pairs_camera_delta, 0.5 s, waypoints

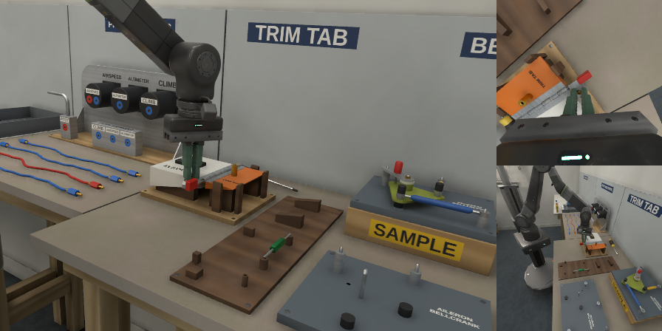R -118 16 818, -8 95 29, -86 8 -50, 8. Base. Camera 345, 8 -96 -29

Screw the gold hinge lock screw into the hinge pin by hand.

position x=-1 y=+1 z=-1 rotation rx=-5.0 ry=+59.1 rz=+17.6 grip=+10 | base forward=+0 left=+0 turn_left=+0.0
